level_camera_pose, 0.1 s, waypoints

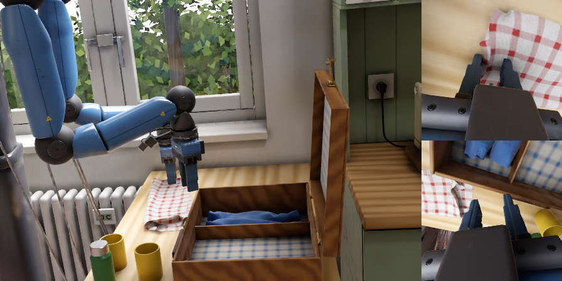R -104 507 1330, 0 100 0, 37 0 -93, 35. L -196 645 1761, 0 100 0, 2 0 -100, 30. Base. Camera 659, -3 28 96, 100 10 0
R474627583500600500537500407035 L451661690500600500502500400030 B500500500

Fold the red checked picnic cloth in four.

R474627582499600500537500407035 L451662690500600500503500400027
